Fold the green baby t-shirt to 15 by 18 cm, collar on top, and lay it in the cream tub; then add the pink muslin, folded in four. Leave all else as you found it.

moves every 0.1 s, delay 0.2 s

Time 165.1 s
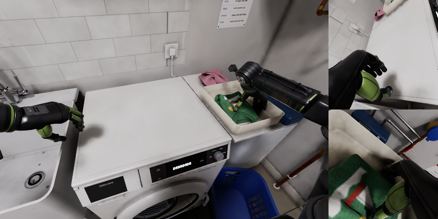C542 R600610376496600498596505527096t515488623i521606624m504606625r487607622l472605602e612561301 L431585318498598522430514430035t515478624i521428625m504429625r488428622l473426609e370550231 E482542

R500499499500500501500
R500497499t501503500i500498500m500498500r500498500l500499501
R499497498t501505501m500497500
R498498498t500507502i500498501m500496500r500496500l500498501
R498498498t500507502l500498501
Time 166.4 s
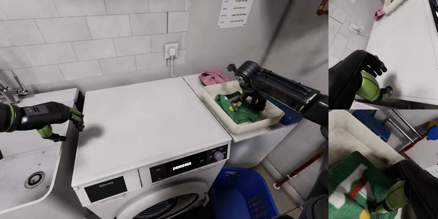C542 R598609375494600498596506527080t515503626i521597627m504598625r487596622l472598606e612561301 L431585318498598522430514430035t515478624i521428625m504429625r488428622l473426609e370550231 E482542

R499500498t501508499i500497499m500497500l500498501
R498500498i500497499r500497500l500498501
R498501498t501507499i500497500m500496500r500496500l500497501
R498501498t501508498i500494499m500494500r500494500l500494502
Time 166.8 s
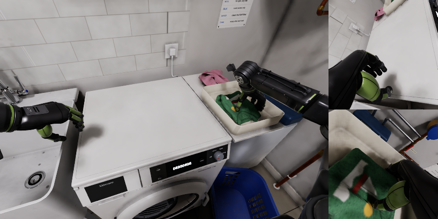C542 R597609375494600498596506527064t515513626i521590627m504594625r487595622l472595607e612561302 L431585318498598522430514430035t515478624i521428625m504429625r488428622l473426609e370550231 E482542

Rt501509498i500493499m500493500r500493500l500493502
Rt500505499i500494499m500493500r500491500l500492501
R500500499i500495499m500492499r500490500l500490501
Rm500494500r500491500l500492500
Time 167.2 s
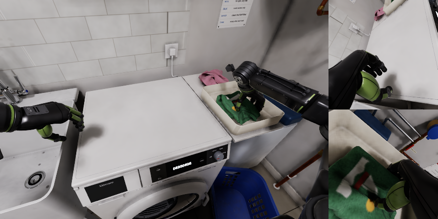C542 R596609375494600498596506528050t516521624i520583626m504587625r487587622l472588609e612561302 L431585318498598522430514430035t515478624i521428625m504429625r488428622l473426609e370550231 E482542

Rt500500499m500495500r500493500l500494500
Rt500499500i501498500r500495500l500496500
Rm500498500l500497500
Ri500499500r500498500
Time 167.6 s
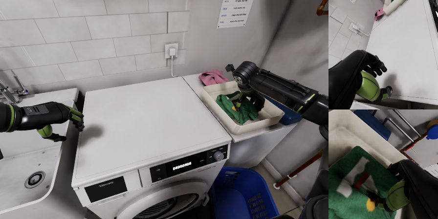C542 R596609375494600498596506527044t515520624i520579625m504580625r487576622l472578609e612561302 L431585318498598522430514430035t515478624i521428625m504429625r488428622l473426609e370550231 E482542

Rm500499500
Rr500499500l500499500
R501500499t500498500i500501500m500501500r500501500l500501500
Rt500496500m500502500r500503500l500506501
R502500499t500486500i500511500m500510500r500514500l500514500
Rt500486501i500509501m500510501r500514500l501514499
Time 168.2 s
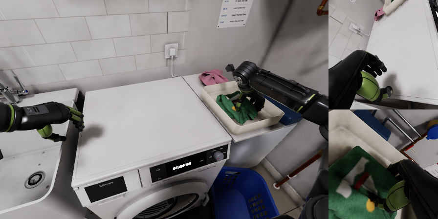C542 R596609375494600498596506527044t515519624i521578625m504579625r487574622l472576609e612561302 L431585318498598522430514430035t515478624i521428625m504429625r488428622l473426609e370550231 E482542

R501499499t500485500i500510500m500509500r500512500l501506499
R501499499t500488500i500504500r500504500l501504498
R502499499t500486499i500508500m500508500r500508500l500507497
Rt500491499i500503500m500502500r500502500l500504498
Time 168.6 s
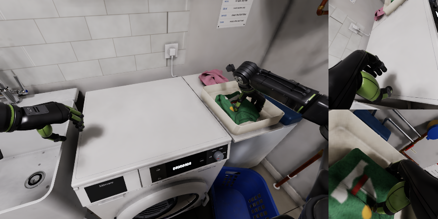C542 R597609375494600498596506527071t515504624i521589626m504589625r487589622l473590609e612561302 L431585318498598522430514430035t515478624i521428625m504429625r488428622l473426609e370550231 E482542

R501499500t500491499i500506500m500506500r500507499l499507497
R501499500t500495499i500503500m500503500r500504499
Rt500495499i500505500m500505500r500506500l499507497
R501498499m500503500
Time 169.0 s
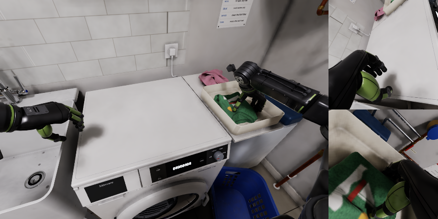C542 R598609375495600498596506527090t515491624i521596626m504596625r487596622l473594608e612561301 L431585318498598522430514430035t515478624i521428625m504429625r488428622l473426609e370550231 E482542

R502498499t500497500i500503500m500504500r500504500l499505498
Rt500499500r500502500
R501499499t500499500i500502500m500503500r500503500l500504498
R501499499t500501500l500502499
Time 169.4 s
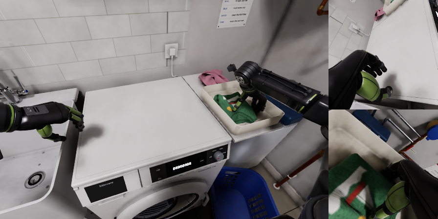C542 R598609375495600498596506527096t515487623i521601626m504600625r487601622l472599605e612561301 L431585318498598522430514430035t515478624i521428625m504429625r488428622l473426609e370550231 E482542

R501499500t500499499i500503499m500503500r500503500l500503499
R501498500t500501500i500502500m500502500r500501500l500501499
R501498499t500499499i500504499m500503500r500503500l500502499
R502498499
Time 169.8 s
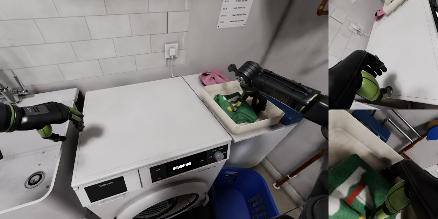C542 R599609376495600498596506527096t515487622i521603625m504603626r487604622l472602604e612561301 L431585318498598522430514430035t515478624i521428625m504429625r488428622l473426609e370550231 E482542

Rt500500499m500502500
Rt500501501
Rt500502502
hold
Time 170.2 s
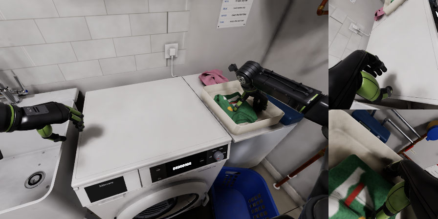C542 R600609376495600498596506527096t515486621i521605624m504606626r487607622l472604603e612561301 L431585318498598522430514430035t515478624i521428625m504429625r488428622l473426609e370550231 E482542

Rt500501501
hold
hold
hold
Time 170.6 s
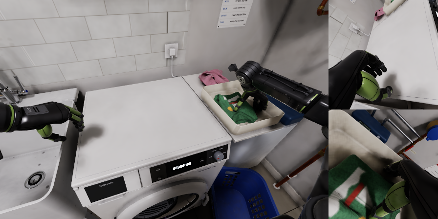C542 R600609376495600498596506527096t515488623i521605624m504606626r487607622l472604602e612561301 L431585318498598522430514430035t515478624i521428625m504429625r488428622l473426609e370550231 E482542

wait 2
R500495499
R500490499t500501501
R499486499
R499485499
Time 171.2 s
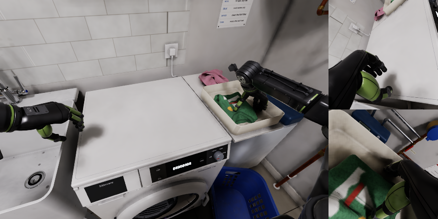C542 R600608376495600498596506527096t515487623i521605624m504606626r487607622l472604602e612561301 L431585318498598522430514430035t515478624i521428625m504429625r488428622l473426609e370550231 E482542

R499484499
R500484499
R498485501500501499500
R495485504
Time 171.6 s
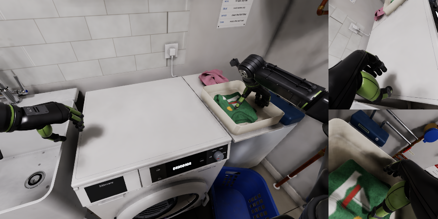C542 R599602376495600498596506527096t515488623i521605624m504606626r487607622l472604602e612560301 L431585318498598522430514430035t515478624i521428625m504429625r488428622l473426609e370550231 E482542

R492484507501501499500
R489483510501502499500
R487483512500503498500
R485485513500503498500e481493518
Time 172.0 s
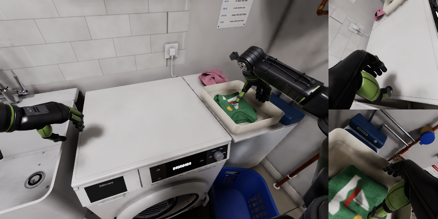C542 R598596378496600499596504526096t515488623i521605624m504606626r487607622l472604602e610559304 L431585318498598522430514430035t515478624i521428625m504429625r488428622l473426609e370550231 E482542

R486486513501503498500
R487487512501503498500
R489490510501503498500
R492492508
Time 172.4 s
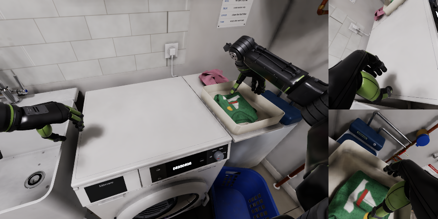C542 R592590384498600499598502522096t515488623i521605624m504606626r487607622l472604602e602556311 L431584318498598522430514430035t515478624i521428625m504429625r488428622l473426609e370550230 E482542

R495495504
hold
hold
hold
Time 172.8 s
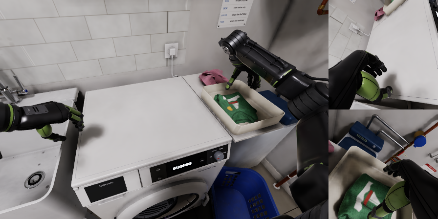C542 R588587388500600500598500519096t515488623i521605624m504606626r487607622l472604602e596555316 L431584317498598522430514430035t515478624i521428625m504429625r488428622l473426609e371550230 E482542

hold
hold
R501500499
hold
hold
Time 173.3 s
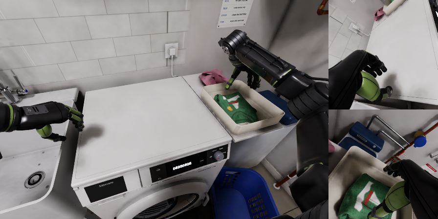C542 R588587388500600500598500519096t515488623i521605624m504606626r487607622l472604602e596555316 L431584317498598522430514430035t515478624i521428625m504429625r488428622l473426609e370550230 E482542

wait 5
R498501501
R496505504
R494508505
R493510506
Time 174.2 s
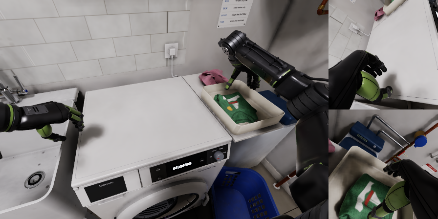C542 R588588388500600500598500519096t515488623i521605624m504606626r487607622l472604602e596555316 L431584317498598522430514430035t515478624i521428625m504429625r488428622l473426609e370550231 E482542

R494511506
R495512505
R495512503
R497512502
